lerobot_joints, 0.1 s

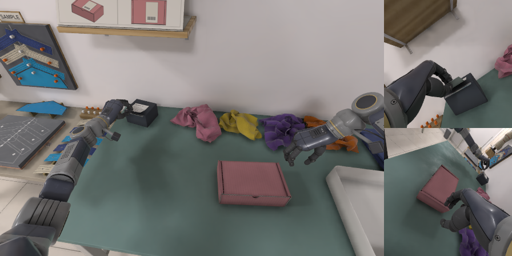R joints 45 84 -88 50 121 -88 -92, 553 -284 921, 0 -1 -100, -8 100 -1, 36, tips 15 21 125, 24 72 125, 6 72 125, -10 40 66, -21 39 59. L joints 42 52 -42 36 135 -33 -105, 756 387 909, 77 -18 -62, -60 14 -79, 0, tips 15 -42 123, 23 -54 125, 7 -53 125, -9 -40 58, -21 -40 52. Torso joints 553. Base. Head 8 42. Camera 118 12 1421, 73 10 -67, 14 -99 0
{"right_j1.pos": 45.5, "right_j2.pos": 83.9, "right_j3.pos": -87.9, "right_j4.pos": 49.7, "right_j5.pos": 120.7, "right_j6.pos": -88.2, "right_j7.pos": -92.2, "right_grip.pos": 38, "right_thumb_x.pos": 14.8, "right_thumb_y.pos": 21.2, "right_thumb_z.pos": 124.5, "right_index_x.pos": 23.9, "right_index_y.pos": 72.3, "right_index_z.pos": 125.2, "right_middle_x.pos": 6.3, "right_middle_y.pos": 72.2, "right_middle_z.pos": 124.9, "right_ring_x.pos": -9.6, "right_ring_y.pos": 40.4, "right_ring_z.pos": 66.2, "right_little_x.pos": -21.4, "right_little_y.pos": 38.8, "right_little_z.pos": 59.4, "left_j1.pos": 41.6, "left_j2.pos": 52.4, "left_j3.pos": -42.0, "left_j4.pos": 35.5, "left_j5.pos": 134.9, "left_j6.pos": -32.6, "left_j7.pos": -105.2, "left_grip.pos": 0, "left_thumb_x.pos": 15.0, "left_thumb_y.pos": -42.5, "left_thumb_z.pos": 123.4, "left_index_x.pos": 22.7, "left_index_y.pos": -53.6, "left_index_z.pos": 124.6, "left_middle_x.pos": 6.9, "left_middle_y.pos": -53.3, "left_middle_z.pos": 124.7, "left_ring_x.pos": -9.5, "left_ring_y.pos": -40.4, "left_ring_z.pos": 57.7, "left_little_x.pos": -21.2, "left_little_y.pos": -40.1, "left_little_z.pos": 52.1, "t1.pos": 553.2, "forward.pos": 0.0, "left.pos": 0.0, "turn_left.pos": 0.0, "pan.pos": 8.0, "tilt.pos": 41.9}

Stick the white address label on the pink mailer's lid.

{"right_j1.pos": 45.4, "right_j2.pos": 83.9, "right_j3.pos": -87.9, "right_j4.pos": 49.4, "right_j5.pos": 120.7, "right_j6.pos": -88.2, "right_j7.pos": -92.3, "right_grip.pos": 38, "right_thumb_x.pos": 14.7, "right_thumb_y.pos": 21.2, "right_thumb_z.pos": 123.8, "right_index_x.pos": 23.9, "right_index_y.pos": 72.5, "right_index_z.pos": 125.3, "right_middle_x.pos": 6.4, "right_middle_y.pos": 72.4, "right_middle_z.pos": 124.9, "right_ring_x.pos": -9.7, "right_ring_y.pos": 40.5, "right_ring_z.pos": 65.5, "right_little_x.pos": -21.1, "right_little_y.pos": 39.0, "right_little_z.pos": 59.3, "left_j1.pos": 44.0, "left_j2.pos": 52.7, "left_j3.pos": -44.7, "left_j4.pos": 39.9, "left_j5.pos": 132.4, "left_j6.pos": -30.8, "left_j7.pos": -100.1, "left_grip.pos": 0, "left_thumb_x.pos": 16.1, "left_thumb_y.pos": -52.3, "left_thumb_z.pos": 119.8, "left_index_x.pos": 21.7, "left_index_y.pos": -48.1, "left_index_z.pos": 122.5, "left_middle_x.pos": 5.5, "left_middle_y.pos": -47.8, "left_middle_z.pos": 121.2, "left_ring_x.pos": -10.5, "left_ring_y.pos": -41.4, "left_ring_z.pos": 56.7, "left_little_x.pos": -20.9, "left_little_y.pos": -40.3, "left_little_z.pos": 51.6, "t1.pos": 553.2, "forward.pos": -0.1, "left.pos": 0.0, "turn_left.pos": 0.0, "pan.pos": 8.0, "tilt.pos": 41.9}
